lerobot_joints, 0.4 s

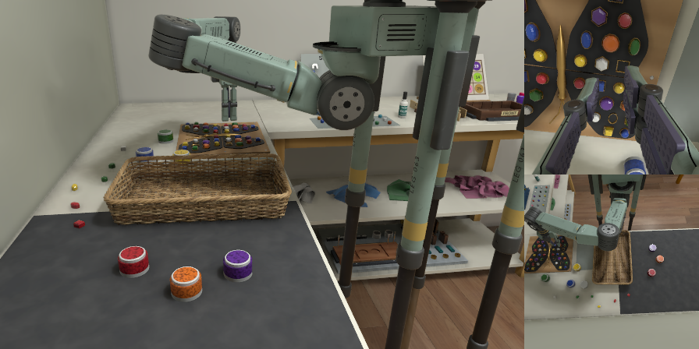R joints 13 106 86 106 73 89 58, 407 -441 110, 0 0 -100, -5 100 0, 26. Torso joints 610. Base. Camera 562 775 437, -19 -90 -40, -98 21 0
{"j1.pos": 12.6, "j2.pos": 106.4, "j3.pos": 86.2, "j4.pos": 106.5, "j5.pos": 73.4, "j6.pos": 88.8, "j7.pos": 57.5, "grip.pos": 22, "t1.pos": 610.1, "forward.pos": 0.0, "left.pos": 0.0, "turn_left.pos": 0.0}

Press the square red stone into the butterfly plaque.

{"j1.pos": -3.8, "j2.pos": 106.6, "j3.pos": 83.4, "j4.pos": 113.6, "j5.pos": 72.4, "j6.pos": 89.4, "j7.pos": 57.5, "grip.pos": 22, "t1.pos": 610.1, "forward.pos": -0.1, "left.pos": 0.0, "turn_left.pos": 0.0}
